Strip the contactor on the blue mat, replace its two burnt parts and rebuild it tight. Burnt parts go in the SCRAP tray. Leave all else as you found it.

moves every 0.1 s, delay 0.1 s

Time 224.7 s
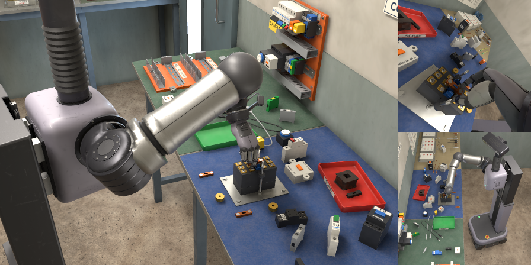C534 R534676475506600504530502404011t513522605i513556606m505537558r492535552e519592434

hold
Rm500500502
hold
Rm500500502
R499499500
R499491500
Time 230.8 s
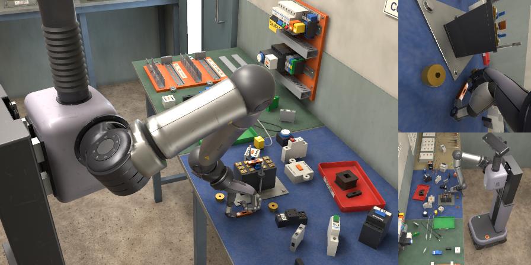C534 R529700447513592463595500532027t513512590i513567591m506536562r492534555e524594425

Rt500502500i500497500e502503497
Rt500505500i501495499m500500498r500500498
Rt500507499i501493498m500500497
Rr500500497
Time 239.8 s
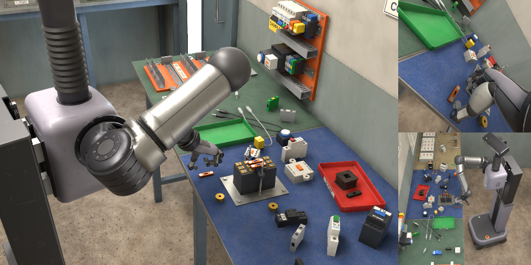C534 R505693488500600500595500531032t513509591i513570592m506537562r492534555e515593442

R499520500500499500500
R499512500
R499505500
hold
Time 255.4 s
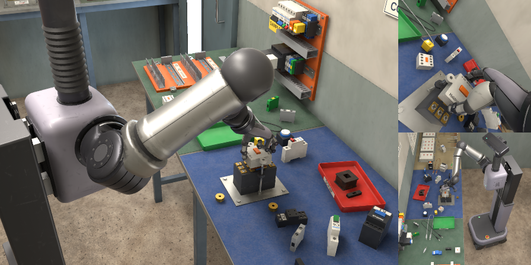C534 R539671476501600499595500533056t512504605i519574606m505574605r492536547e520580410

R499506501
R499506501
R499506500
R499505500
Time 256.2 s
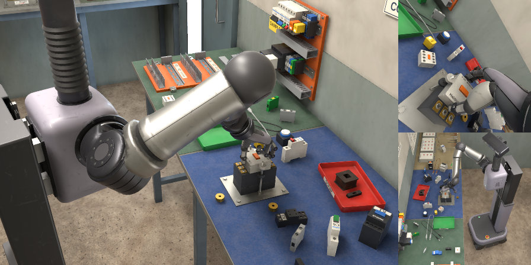C534 R539675477501600499595500533056t512504605i519574606m505574605r492536547e521582412

Rt500509500i500496500m500495500
Rt501500500i500501500m500501500
Rt501499500i500502500m500502500
Rt500498500i500503500m500503500
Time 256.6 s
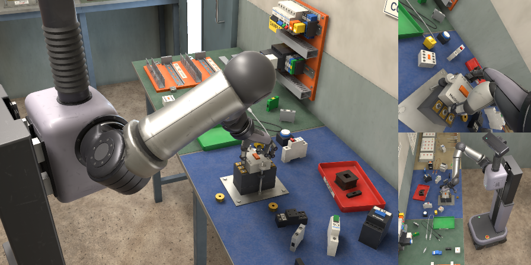C534 R539675477501600499595500533059t512503605i520575606m505575605r492536547e521582412

Rt500497500i500504500m500504500
Rt500496500
R499500500m500503500r500499502
Ri500501500m500502500r500499504
Ri500501500r500500505
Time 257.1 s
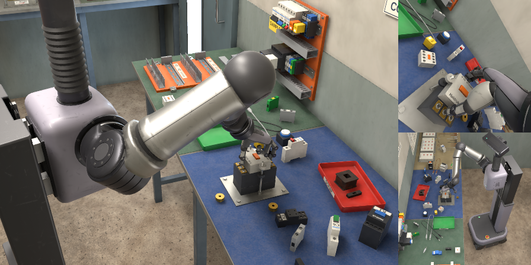C534 R539675477501600499595500533068t512498604i520579606m505579605r492535547e521582412

Ri500501500r500499505
Rr500499504
Rr500499503
hold
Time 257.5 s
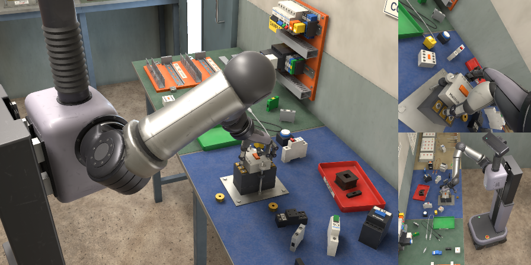C534 R539675476501600499595500533069t512498604i520580606m505580605r492534553e521582412

R499499501r500500501
R499495501
R499488501
R499482500
R499480500
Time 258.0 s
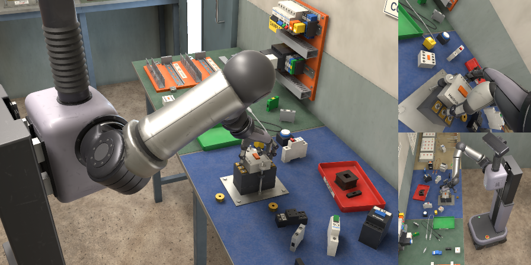C534 R539674477501600499595500533069t512498604i520580606m505580605r492534555e520581411

R499485500
R499492501
hold
hold
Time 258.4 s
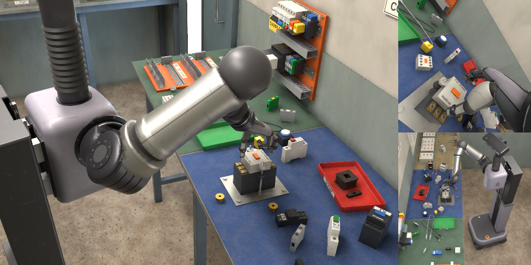C534 R538669476501600499595500533070t512498604i520580606m505580605r492534555e519579409

hold
R503493491t500502500i500499500m500499500
R507488481t500510500i500491500m500490500
R512488470t500512500i500489500m500488500
R513495464t500512500i500489500m500488500
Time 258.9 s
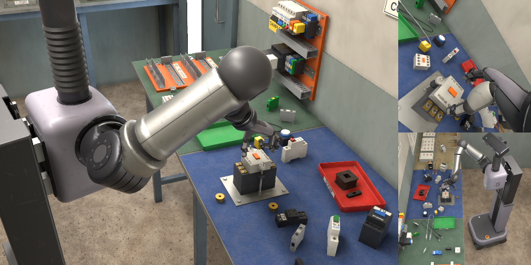C534 R540667474501600499595500533064t513501605i520577606m505578605r492534555e518578405

R512510467t500502500i500498500m500499500e505510467
R511527472500501500500t500506500i500498500m500497500
R510542475t500502500i500497500m500496500
R510548476t500504500i500495500
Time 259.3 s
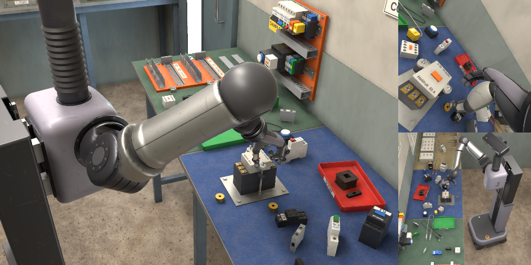C534 R544669462501600499595500532046t513510605i520569606m505569605r492534555e520580394

R508546477t500501500i500499500m500499500
R507538480501500500500t501510499i500496499m500495499r500500499
R504523488t500502500i500498500m500499500r500500501
R501510495t500506499i500495499m500496499r500500499
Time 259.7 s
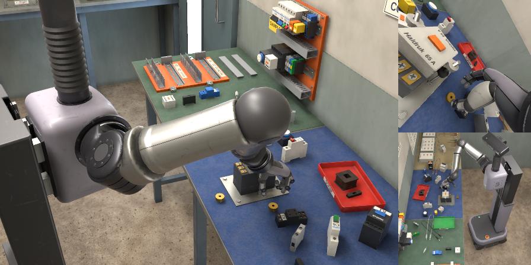C534 R548686453500600499595500532037t513515605i520565605m505564605r492534555e525590391

Rt500497500i501500500m500501500r500500501
Ri500501500
hold
R499501500
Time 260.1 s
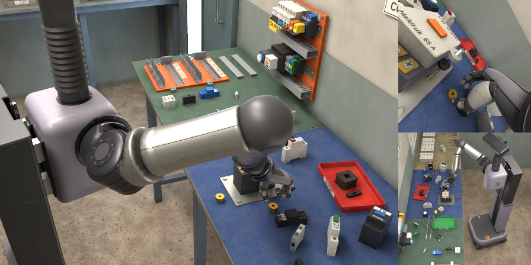C534 R549688452500600500595500532033t513517604i520562605m505562605r492534556e526592390

R499508501
R499515501e506513504
R499519502e507514506
R499517501e506514505
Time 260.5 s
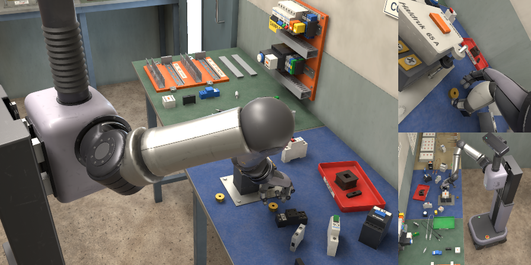C534 R548691452500600500595500532035t513515604i520563605m505563605r492534556e527594391

R499511501e504509503
hold
hold
R499499500
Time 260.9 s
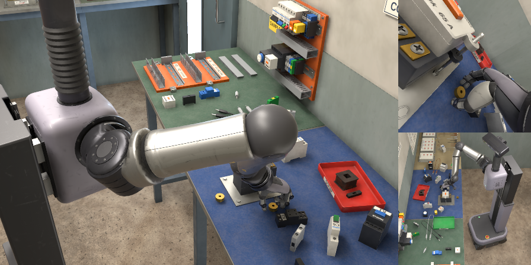C534 R548696452500600500595500532035t513515604i520563605m505563605r492534556e528597392

hold
Rt500504500i500496500m500496500
Rt500505500i500495500
Rm500495500
Rt500504500i500495500m500495500
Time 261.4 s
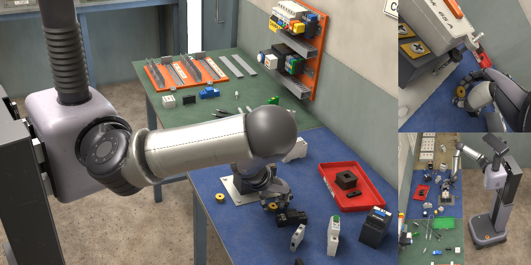C534 R548696452500600500595500532028t513519604i520559605m505560605r492534556e528597392

Rt500503500i500496500m500495500
Rt500503500i500495500m500495500
Rt500504500i500495500m500495500
Rt499499500i500495500m500501500
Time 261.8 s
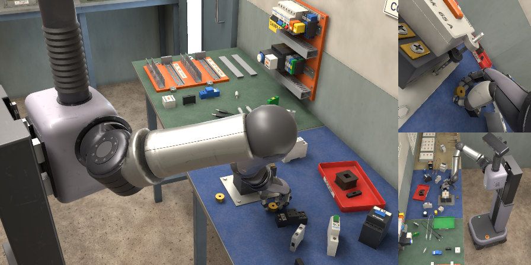C534 R548696452500600500595500532021t513521604i520555605m505555605r492534556e528597392

Rt500503499i500499499m500499499r500500499
Rt500510498i499498499m500496498r500500498
Rt501512497i499497499m500495498r500500497
hold
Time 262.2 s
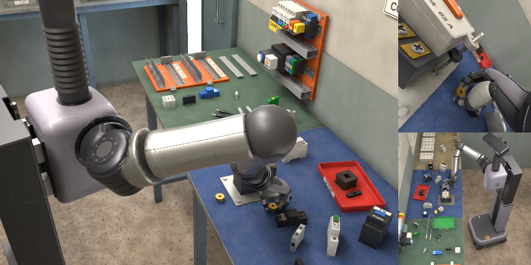C534 R548696452500600500595500532019t513522604i520554605m505554605r492534554e528597392

Ri500495499m500495499r500500498
Ri499494498m500494498r500500498
Rt501510498i499494498r500500498
Rr500500498
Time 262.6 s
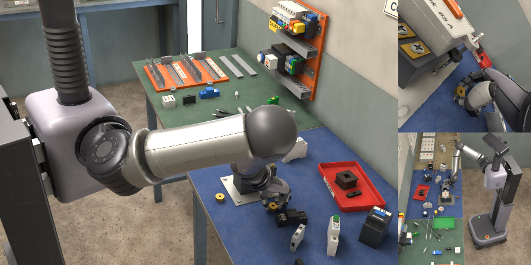C534 R548696452500600500595500532018t513523604i520553605m506554605r492534552e528597392

R499498501t501511497m499494498r500500498
R499490501r500500498
R498479502r500500498
R496464507
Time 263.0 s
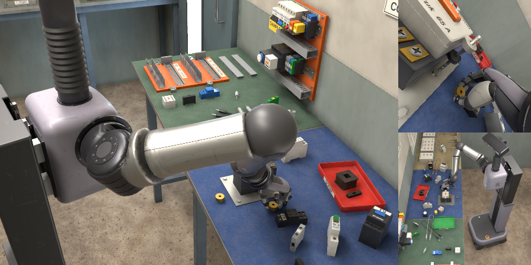C534 R549694452500600500595500532018t513523604i520553605m505553605r492534549e528597392

R493454512e485470497
R491448517r500501499e483467499
R490447519e481468500
R490448520t501513497e481470502
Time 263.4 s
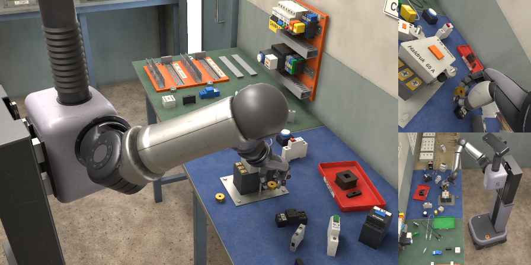C534 R546678457500600500595500532018t513523604i520553605m505553605r492534548e523587391

R489453521t501514496i499493498m500493497r500501499e482475505
R489465522
R489479521
R492498516r500501500
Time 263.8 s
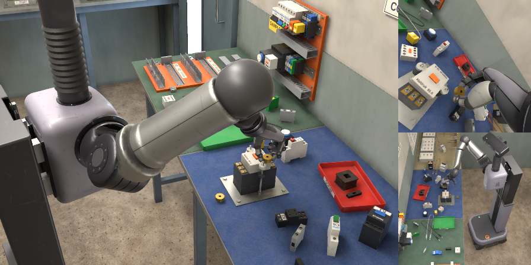C534 R543663464500600500595500532018t513523604i520553605m505553605r492536547e517577393

R496511509
R498513503
hold
hold
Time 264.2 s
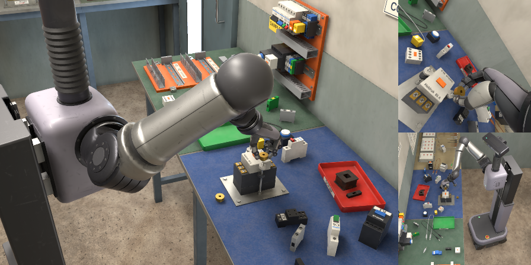C534 R542665467500600500595500532018t513523604i520553605m505553605r492536547e517577397

hold
R499500501
R500501501
R500502501
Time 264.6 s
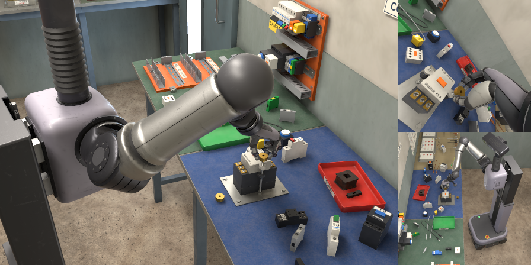C534 R541665467500600500595500532018t513523604i520553605m505553605r492536547e518577398

R500503500
R499505500
R499506500
R499506501
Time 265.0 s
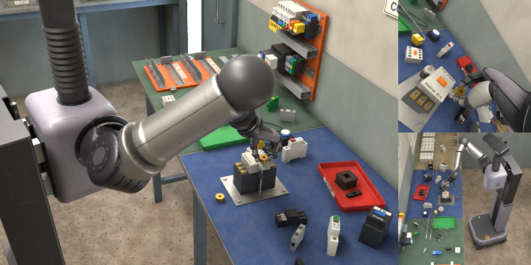C534 R542667467500600500595500532018t513523604i520553605m505553605r492536547e518578398

R499506501
hold
R499501500
hold
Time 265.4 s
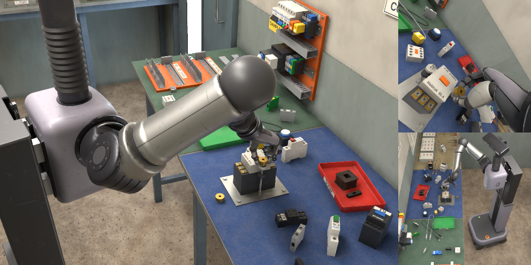C534 R542669467500600500595500532018t513523604i520553605m505553605r492536547e519579399

hold
Rt500510498i499495499m500496499
Rt500503500i500499500m500499500
Rt500499500i500501500m500501500
Rt500498500i500502500m500502500
Rt500498500i500502500m500502500
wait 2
Rt500501500i500501500m500501500r500500501
R499499498m500502500r500499504
R498498487i500501500r500499504
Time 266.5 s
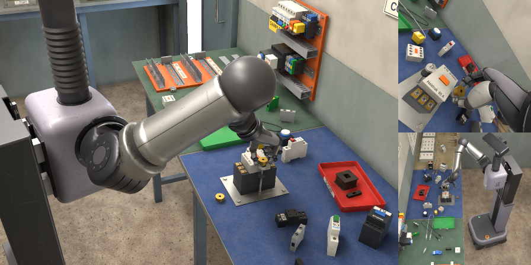C534 R542669467500600500595500532023t513520605i520556606m505556605r492536547e519579399

R499498478t499500500i500501500r500499504
R506498480r500499504
R512499492r500499503
R512499509r500499502
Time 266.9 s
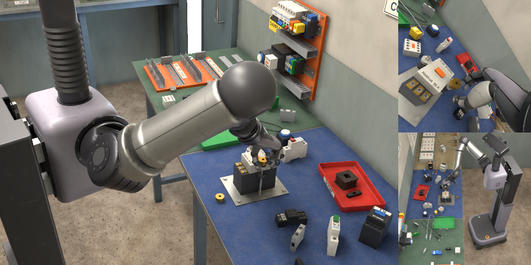C534 R542669461500600500595500532024t513521605i520558606m505558605r492535552e518579393

R507500522r500499502
R498500531
R490499533
R483499530t506502500
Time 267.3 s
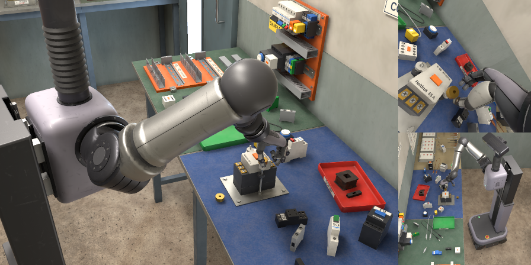C534 R546669466500600499595500532027t507519604i520558606m505558605r492534555e519579398

R481499523500500500500t512507500
R482500507t508509499
R485500489t502503500
R493499475t499500500e501500476
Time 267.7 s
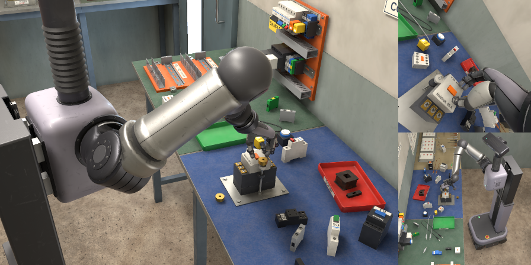C534 R539669474500600499595500532024t514521604i520558606m505558605r492533555e518578406

R501499469
R509500467
R513500471m499491498
R516500482i498494499m500493498
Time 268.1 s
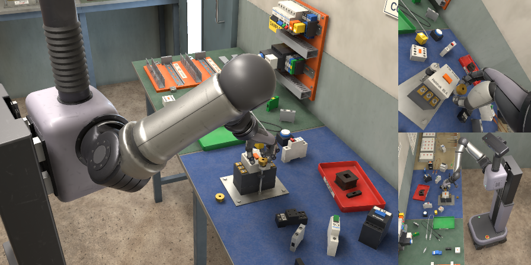C534 R540668465500600500595500532029t513521604i522563606m505562606r492533555e518578397

R517499498i498494499m500499500
R512500515i500499499
R504500526
R494500532i500501500
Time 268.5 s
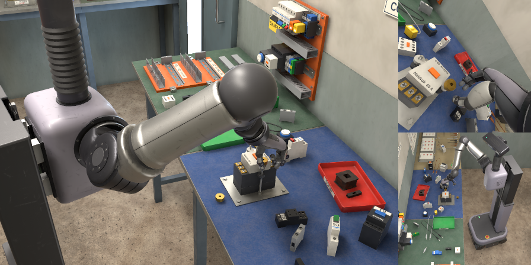C534 R545669462500600500595500532024t513521604i520557605m505557605r492533555e519579394

R487499532
R481499527
R479499518t511509500
R483500500t504505500
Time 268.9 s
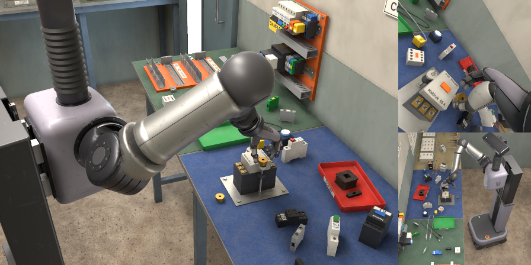C534 R542669472500600499595500532028t510517605i520558605m505558605r492533555e519578405

R489500483t501501500
R498499472t499500500
R505499468
R511501468e500505466
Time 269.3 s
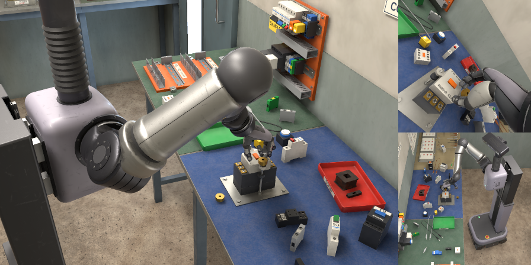C534 R538669470500600500595500532027t514521604i520558605m506563607r492533555e518577402

R513501473m499491498e501506472
R515500488i499493499m500496499
R516499505m500499500
R510500521i500499500m500501500
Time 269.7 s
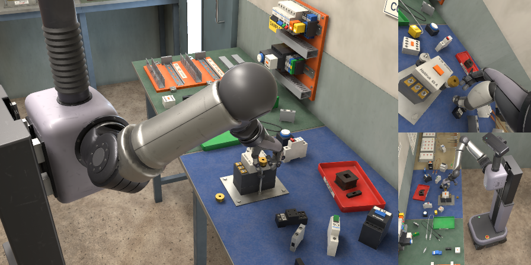C534 R543669460500600500595500532024t513521604i520559605m505557605r492533555e518579393

R501500530
R491499532
R484498531
R480499524t511506500
